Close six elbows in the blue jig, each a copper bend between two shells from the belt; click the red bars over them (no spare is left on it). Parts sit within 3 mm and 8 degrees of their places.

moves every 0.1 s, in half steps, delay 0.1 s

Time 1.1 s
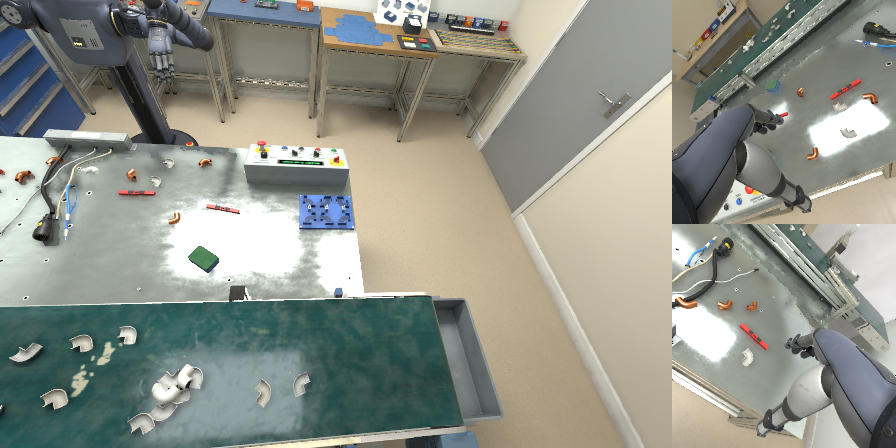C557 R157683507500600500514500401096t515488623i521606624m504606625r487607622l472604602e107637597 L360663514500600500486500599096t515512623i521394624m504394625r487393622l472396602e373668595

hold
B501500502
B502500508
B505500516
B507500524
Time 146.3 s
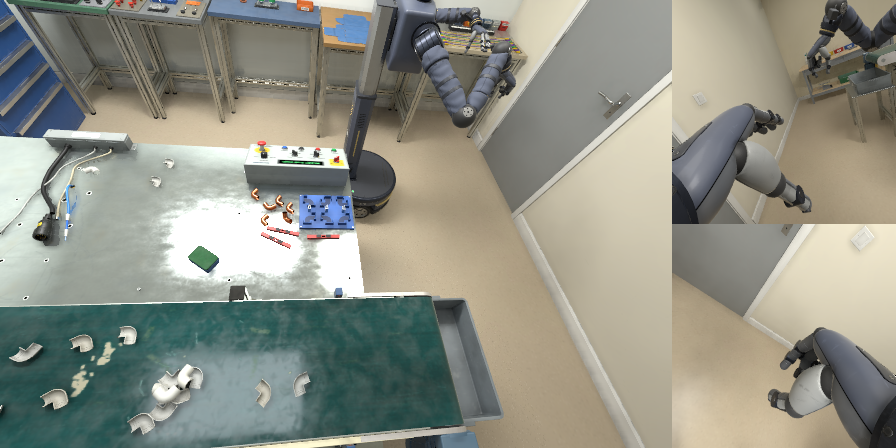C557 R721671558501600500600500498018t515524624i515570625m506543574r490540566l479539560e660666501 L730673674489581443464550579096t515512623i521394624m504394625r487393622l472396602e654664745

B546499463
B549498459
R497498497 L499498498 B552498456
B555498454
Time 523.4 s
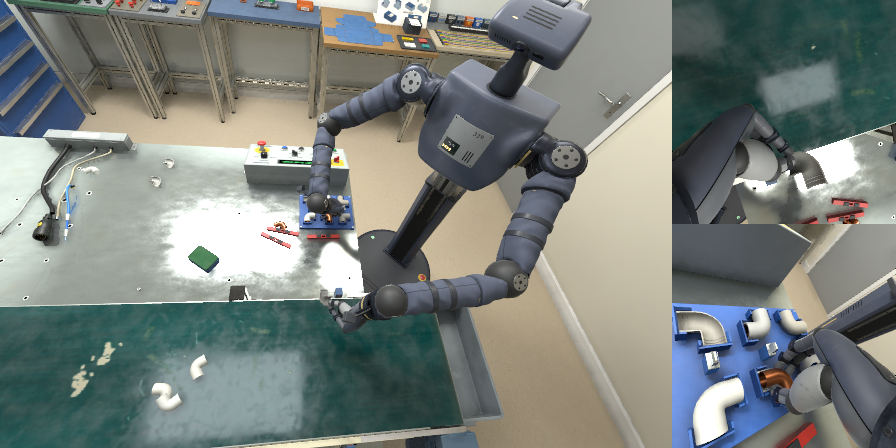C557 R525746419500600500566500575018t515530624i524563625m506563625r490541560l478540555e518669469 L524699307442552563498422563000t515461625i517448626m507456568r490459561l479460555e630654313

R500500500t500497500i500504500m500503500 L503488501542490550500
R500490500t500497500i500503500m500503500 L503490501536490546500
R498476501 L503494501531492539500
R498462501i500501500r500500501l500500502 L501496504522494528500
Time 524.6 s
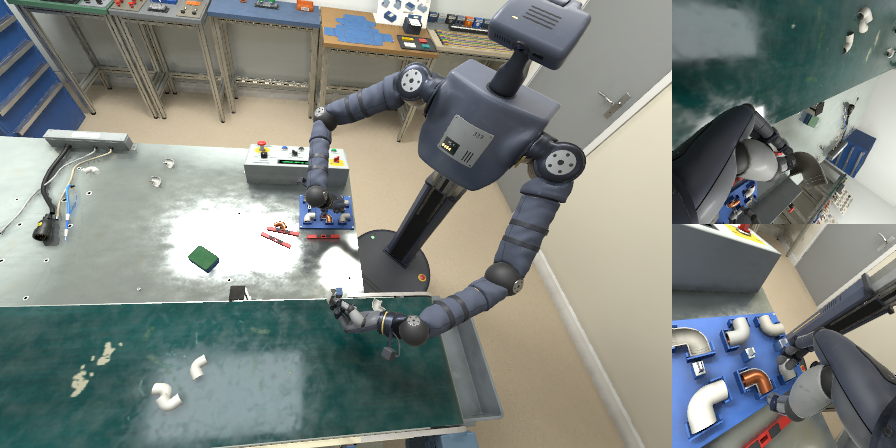C557 R526734413500600501576499565040t515519624i524574625m506574625r490540565l479539559e514664468 L524693307424489564538412529000t514461625i517448626m507456568r490459561l479460555e642671321

R513486409509570494500
R511480405510572492500
R508476408513572490500
R505470412516572485500
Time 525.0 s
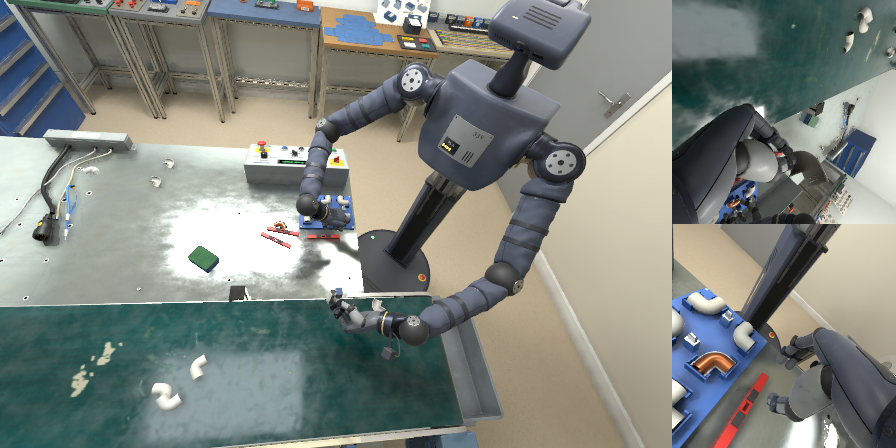C557 R529730394506600506598492517040t515519624i524574625m506574625r490540566l479539559e517669457 L524693307424489564538412529000t515461624i517448626m507456568r490459560l479460555e642671321

R502466413516572481500
R496464415519568477500
R490462418520566475500
R487460419520566470500
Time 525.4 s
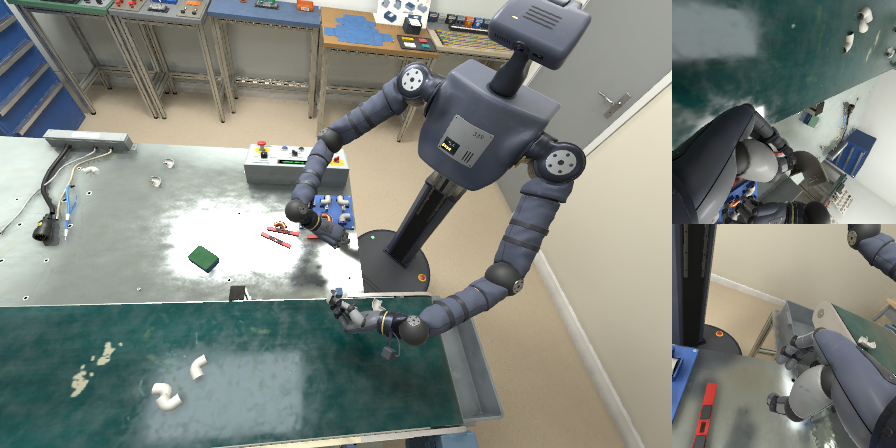C557 R530723375526596512591480463040t515519624i524574625m506574625r490540566l479539559e519671447 L524693307424489564538412529000t515461624i517448626m507456568r490459560l479460555e642671321

R482460423521564468500e501494471
R478458429521562466500
R476458430521560461500
R470458432521558457500
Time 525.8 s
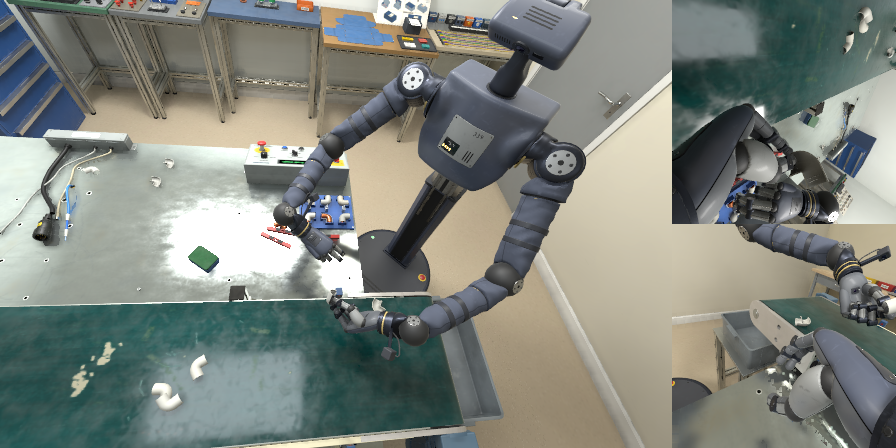C557 R528713357554584508555472422040t515519624i524574625m506574625r490540566l479539559e520670440 L524693307424489564538412529000t515461624i517448626m507456568r490459560l479460555e642671321

R468460435521554455500
R463460440521552451500
R460460443520552449500
R457462446520548447500
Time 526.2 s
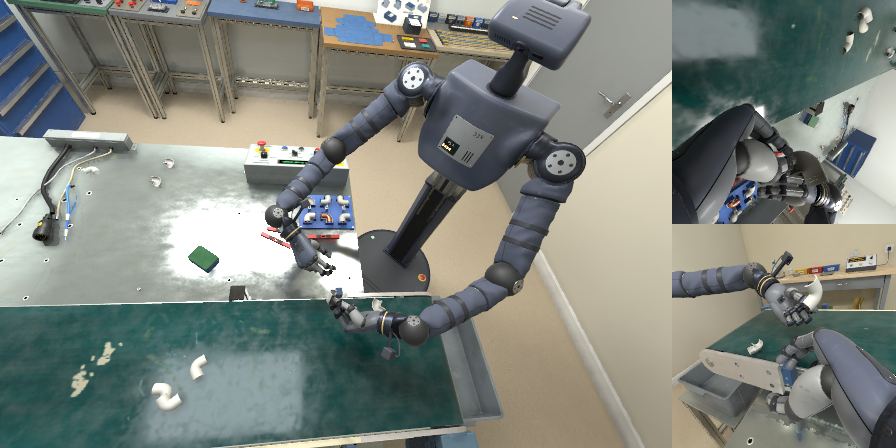C557 R521703342580559492508476403040t515519624i524574625m506574625r490540566l479539559e522670433 L524693307424489564538412529000t515461624i517448626m507456568r490459560l479460555e642671321

R456464449519546445500
R455464451517544441500
R453466454515542440500 Lt501496499
R459468458512536445500
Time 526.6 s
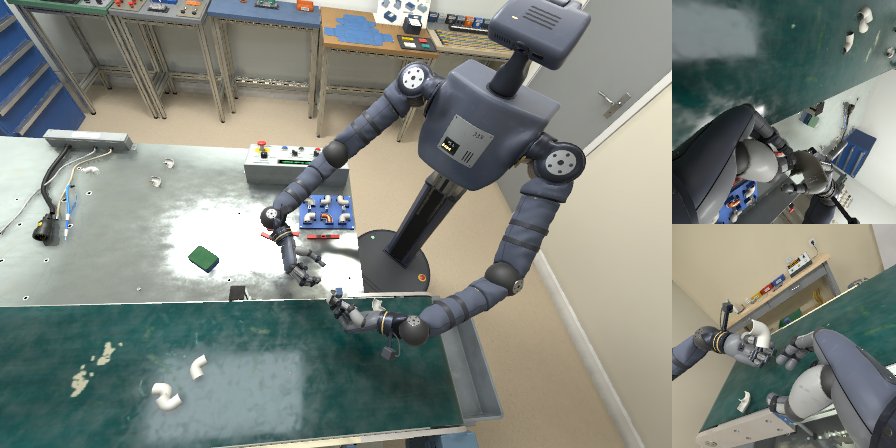C557 R512693329591524467467497406040t515519624i524574625m506574625r490540566l479539559e523670429 L524693307424489564538412529000t515461624i517448626m507456568r490459560l479460555e642671321

R466474464509530453500
R477482475506522467500
R488488486504514479500
R495494493
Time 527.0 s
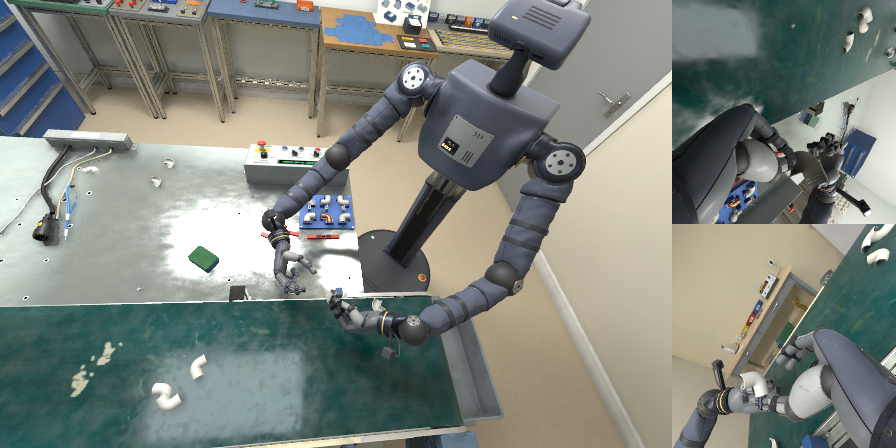C557 R504687321585495447449519416040t515519624i524574625m506574625r490540566l479539559e526671427 L524693307424489564538412529000t515462624i517449626m507456568r490459560l479460555e642671321

hold
R500500500500500500500
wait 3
R501500502
Re494498507
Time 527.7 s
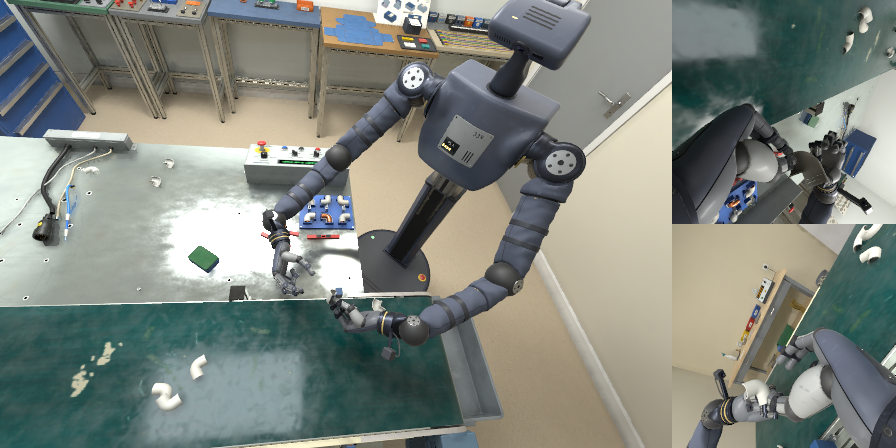C557 R503686320583492445448522418040t515519624i524574625m506574625r490540566l479539559e526671427 L524693307424489564538412529000t515462624i517449626m507456568r490459560l479460555e642671321

R499500503
hold
hold
hold
